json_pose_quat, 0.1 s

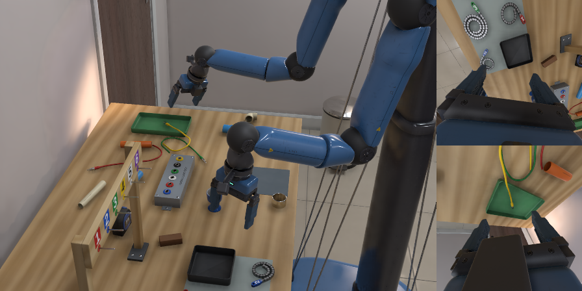R 509 -472 130, 32 -30 -90, 91 35 20, 94. L 494 258 197, 10 0 -100, 68 -73 7, 94. Base. Camera 752 1333 1109, -17 -82 -54, -98 20 1
{"right": {"position": [0.509, -0.472, 0.130], "rotation": [0.221, 0.570, 0.791, -0.030], "gripper": 0.094}, "left": {"position": [0.494, 0.258, 0.197], "rotation": [0.019, 0.930, 0.364, 0.045], "gripper": 0.094}, "base": [0.000, 0.000, 0.000]}

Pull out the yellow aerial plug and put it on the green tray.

{"right": {"position": [0.501, -0.466, 0.143], "rotation": [0.220, 0.570, 0.791, -0.031]}}
